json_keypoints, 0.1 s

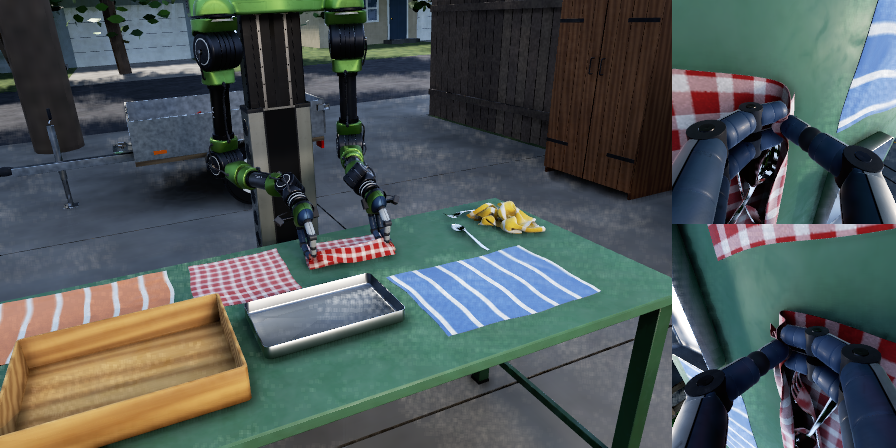R 543 -105 39, 58 0 -82, -82 3 -58, 0, tips 0 -5 142, 12 6 145, -12 6 145. L 556 122 41, 58 0 -82, 82 0 58, 0, tips 0 5 142, 12 -6 145, -12 -6 145. Base. Camera 1787 -504 673, -86 33 -39, 38 93 -5
{"right": {"points": [473.3, -105.2, 137.3, 550.7, -105.0, 45.1, 534.4, -104.4, 33.6], "thumb": [0.0, -5.0, 142.2], "index": [11.5, 6.3, 145.0], "middle": [-11.5, 6.4, 144.6]}, "left": {"points": [487.2, 121.4, 139.3, 564.5, 121.7, 46.9, 548.2, 121.6, 35.4], "thumb": [0.0, 5.3, 142.5], "index": [11.5, -6.3, 144.7], "middle": [-11.5, -6.5, 144.6]}, "base": [0.0, 0.0, 0.000]}

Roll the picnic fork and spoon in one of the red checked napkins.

{"right": {"points": [465.7, -105.1, 131.1, 545.3, -104.7, 40.8, 529.3, -104.1, 28.9], "thumb": [0.0, 5.0, 137.2], "index": [11.5, -3.3, 140.8], "middle": [-11.5, -0.9, 141.1]}, "left": {"points": [478.4, 121.4, 133.6, 558.5, 121.3, 43.7, 542.5, 121.2, 31.7], "thumb": [0.0, -3.1, 137.9], "index": [11.5, 0.7, 141.5], "middle": [-11.5, 0.4, 141.4]}}
